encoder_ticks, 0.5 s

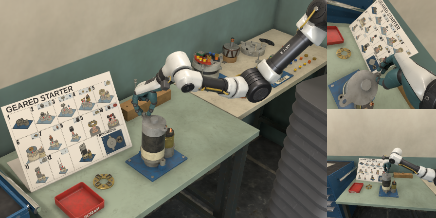R joints 27 15 84 -9 -83 40, 552 -405 206, 1 1 -100, 71 -70 0, 15, tips 15 32 125, 24 62 126, 6 62 126, -10 41 65, -21 39 59. Torso joints 449. Base. Camera 1203 754 1107, -44 -70 -56, -86 50 5
2360,2223,3009,1942,1102,2502,15,15,32,125,24,62,126,6,62,126,-10,41,65,-21,39,59,449,0,0,2048

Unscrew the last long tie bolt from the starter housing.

2571,2129,2635,1680,896,3100,15,15,32,125,24,61,126,6,62,126,-10,41,66,-21,39,59,449,0,0,2048
